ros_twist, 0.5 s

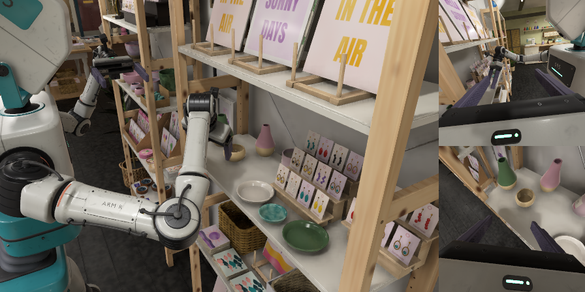R 544 -73 97, 34 53 -78, 60 -76 -25, 110. L 365 171 285, 3 -99 -14, -100 -4 3, 128. Camera 132 -917 582, 41 79 -45, 88 -47 -2

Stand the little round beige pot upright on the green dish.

right_twist: {linear: {x: 0.089, y: 0.036, z: -0.008}, angular: {x: -0.37, y: -0.26, z: -0.22}}
right_gripper: {position: 0.110}
left_twist: {linear: {x: 0.000, y: 0.000, z: 0.000}, angular: {x: 0.00, y: 0.00, z: 0.00}}
left_gripper: {position: 0.128}
